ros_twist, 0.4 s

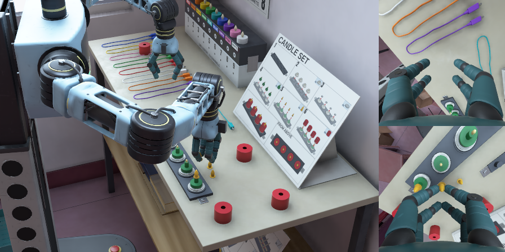R 424 -178 81, 1 0 -100, 48 88 1, 6, tips 18 -11 131, 19 11 131, -19 6 129, -19 -7 129. L 358 255 111, 0 0 -100, 97 -23 0, 44, tips 19 30 131, 19 -30 131, -19 -30 131, -19 30 131. Base. Camera 207 -1400 1015, 11 82 -56, 99 -14 0

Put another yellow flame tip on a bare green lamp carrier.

right_twist: {linear: {x: -0.043, y: 0.029, z: -0.018}, angular: {x: 0.00, y: 0.00, z: 0.39}}
right_gripper: {position: 0.000}
right_thumb: {thumb_x: 0.000, thumb_y: 0.000, thumb_z: 0.000}
right_index: {index_x: 0.000, index_y: 0.000, index_z: 0.000}
right_middle: {middle_x: 0.000, middle_y: 0.000, middle_z: 0.000}
right_ring: {ring_x: 0.000, ring_y: 0.000, ring_z: 0.000}
left_twist: {linear: {x: 0.000, y: 0.000, z: 0.000}, angular: {x: 0.00, y: 0.00, z: 0.00}}
left_gripper: {position: 0.043}
left_thumb: {thumb_x: 0.000, thumb_y: 0.000, thumb_z: 0.000}
left_index: {index_x: 0.000, index_y: 0.000, index_z: 0.000}
left_middle: {middle_x: 0.000, middle_y: 0.000, middle_z: 0.000}
left_ring: {ring_x: 0.000, ring_y: 0.000, ring_z: 0.000}
cmd_vel: {linear: {x: 0.000, y: 0.000}, angular: {z: 0.000}}
